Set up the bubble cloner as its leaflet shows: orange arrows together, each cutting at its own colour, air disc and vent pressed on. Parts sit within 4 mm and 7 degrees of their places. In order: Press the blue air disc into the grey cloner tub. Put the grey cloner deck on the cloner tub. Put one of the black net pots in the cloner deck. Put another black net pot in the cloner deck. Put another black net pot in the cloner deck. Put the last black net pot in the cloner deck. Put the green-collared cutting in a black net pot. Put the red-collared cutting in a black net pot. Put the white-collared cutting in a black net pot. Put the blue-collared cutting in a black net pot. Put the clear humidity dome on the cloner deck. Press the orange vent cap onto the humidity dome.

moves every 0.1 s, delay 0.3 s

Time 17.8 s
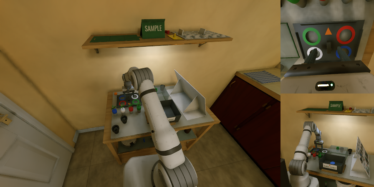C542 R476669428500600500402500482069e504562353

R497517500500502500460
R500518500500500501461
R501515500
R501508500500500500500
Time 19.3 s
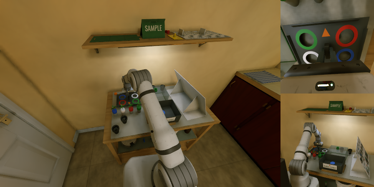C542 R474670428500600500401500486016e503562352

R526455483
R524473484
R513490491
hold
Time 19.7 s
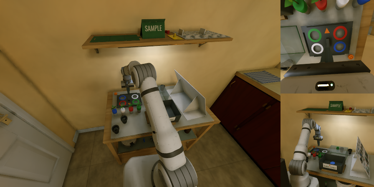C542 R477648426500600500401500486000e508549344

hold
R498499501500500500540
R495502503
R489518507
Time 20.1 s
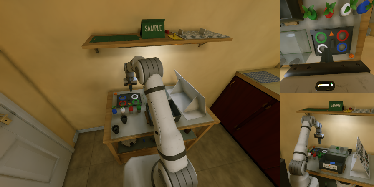C542 R482643422500600500401500486000e510546342

R486535510
R485548510
R487550509
R491544506
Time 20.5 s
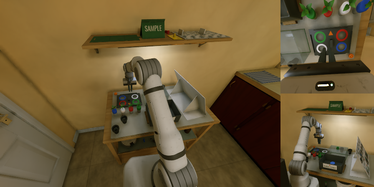C542 R479647424500600500401500486016e507551346

R494532503
R498517501
R499506500
hold
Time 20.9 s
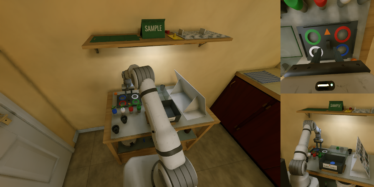C542 R475666427500600499401500486040e504562352

hold
hold
R500508501500500500492
R500516501
R500518501
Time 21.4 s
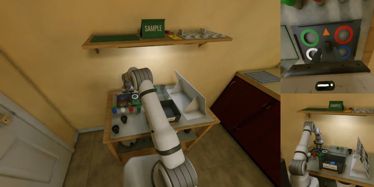C542 R474669428500600500401500486040e503563353

R499512501
R500508500501500500492
R500507500
R500505500500500500492
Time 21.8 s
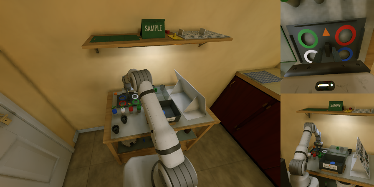C542 R474675428500600500401500486032e503566354

hold
R500500500500500500494
hold
R500500499500500500493
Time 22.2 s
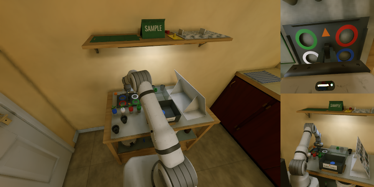C542 R474677428500600500401500486016e502567355

R500493499
R500480499
R500463500
R500448500
R503442497
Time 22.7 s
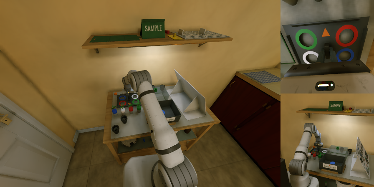C542 R474675428500600500401500486015e503566354

R507442492
R518450484
R530459478500499499500
R541470472
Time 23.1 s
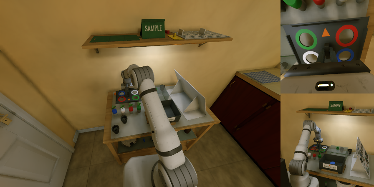C542 R475656427500600500401500486015e506555348

R547479470
R550487469
R552491470
R552495470
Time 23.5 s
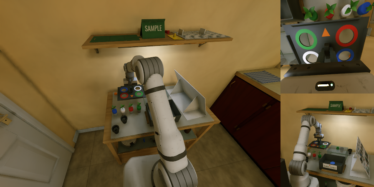C542 R487641418500600500401500485015e514540337

R552497470500499500500
R552501470
R552502471
R552505471
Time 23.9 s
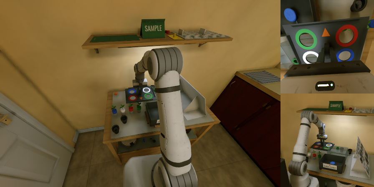C542 R507638406500600500401500485015e524530326

R551506471
R551509471
R550512472499499499500
R544516475
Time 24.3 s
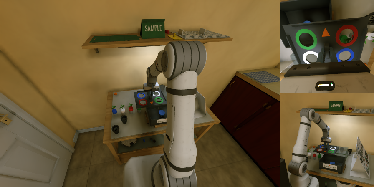C542 R528639394500600501401500484015e533524318

R533517482
R519513489
R508507495
hold
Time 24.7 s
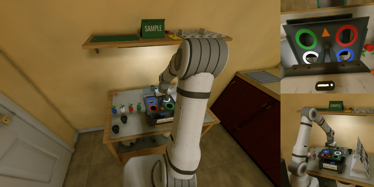C542 R546645383500600500401500483015e539523315

hold
hold
R499507501
R499514501
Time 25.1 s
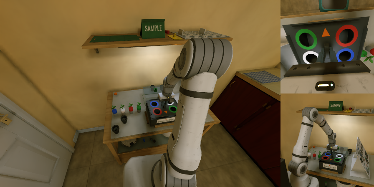C542 R549648381500600500401500483015e540523315

R500518500
R500514500
R500508499
hold
hold
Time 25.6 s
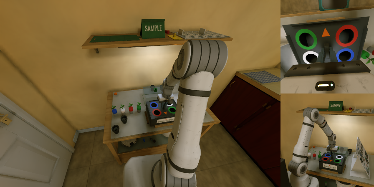C542 R549653381500600500401500483015e541525319

R500499500500500500500
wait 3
R500500500500500500540
R500501500500500500540
R500501500500500500540
R500501500500500500540
R500500499500500500540
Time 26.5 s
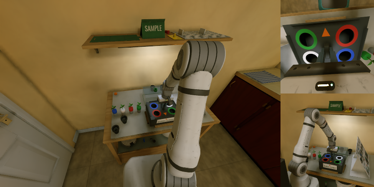C542 R549654381500600500401500483015e541526320

R500500499500500500538
hold
hold
hold
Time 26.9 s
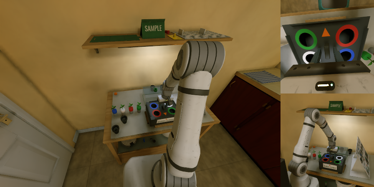C542 R549654381500600500401500483049e541526320

hold
hold
hold
R500499500
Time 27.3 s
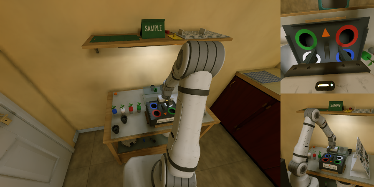C542 R549654381500600500401500483074e541526320

R500491500
R500482500
R493474498500502500500
R484473496500503500500
R468480494500505500500
R455490492500506500500
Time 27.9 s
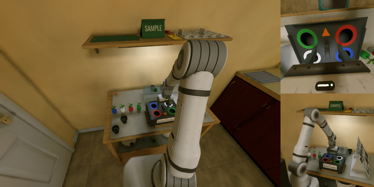C542 R549650381500600500401500484074e540524316

R447499490500507500500
R446504489500507500500
R447508489500507501500
R447510490500507501500
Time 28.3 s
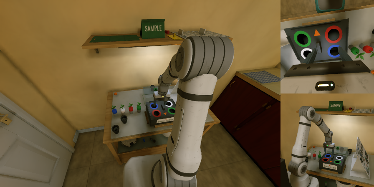C542 R535643379500600500400500491074e534521310

R446512490500507501500
R446513490500507501500
R447514490500507501500
R448515490500506501500
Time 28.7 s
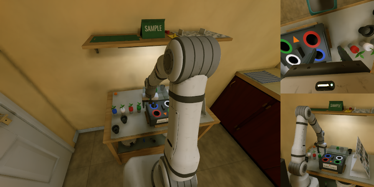C542 R514646375501600500400501501074e526521311

R448517490500506501500
R449518490500507501500
R450520491500507501500
R452522491500507501500
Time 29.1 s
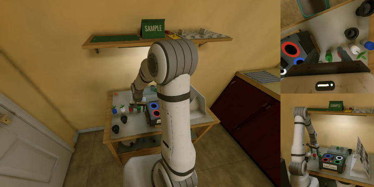C542 R493652371501600500400501510074e516524314

R461522492500506501500
R474520495500504501500
R487513498500502501500
hold
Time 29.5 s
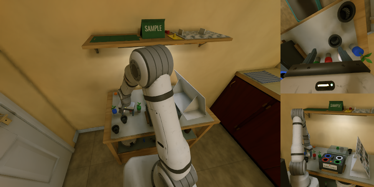C542 R473660368501600500402501520074e504530318

hold
R500499500500500500500
hold
R500500500
